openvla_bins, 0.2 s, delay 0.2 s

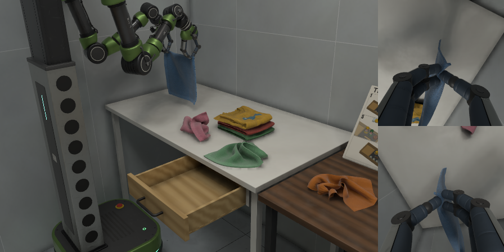R 13 -350 1895, 10 87 48, -90 29 -34, 0, tips 0 -7 142, 12 9 144, -12 9 144. L -120 -410 2057, 16 90 40, 63 -41 66, 0, tips 0 6 142, 12 -8 144, -12 -7 144. Base. Camera 1479, -5 -92 -38

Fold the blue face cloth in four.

128 128 127 128 128 128 0 128 128 128 128 128 128 128 128 128 128 128 128 129 128 127 0 128 128 128 128 128 128 128 128 128 128 128 128
